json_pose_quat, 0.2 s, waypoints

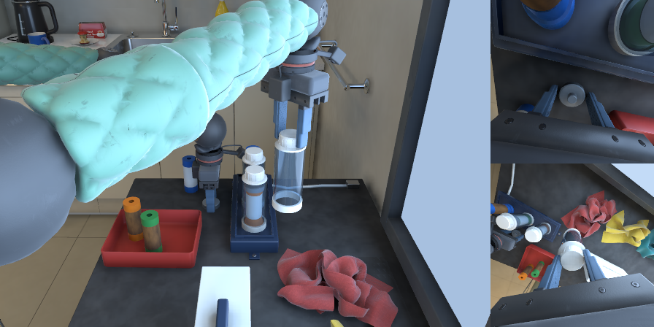R 887 -21 1104, 0 0 -100, 60 -80 0, 41. L 741 247 795, 0 0 -100, -9 -100 0, 56. Camera 743 -679 1416, 8 87 -48, 100 -9 0
{"right": {"position": [0.887, -0.021, 1.104], "rotation": [0.001, 0.949, 0.314, 0.000], "gripper": 0.041}, "left": {"position": [0.741, 0.247, 0.795], "rotation": [0.000, 0.999, -0.047, -0.001], "gripper": 0.056}}

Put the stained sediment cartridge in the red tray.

{"right": {"gripper": 0.031}, "left": {"position": [0.742, 0.248, 0.813], "rotation": [0.000, 0.999, -0.047, 0.000]}}
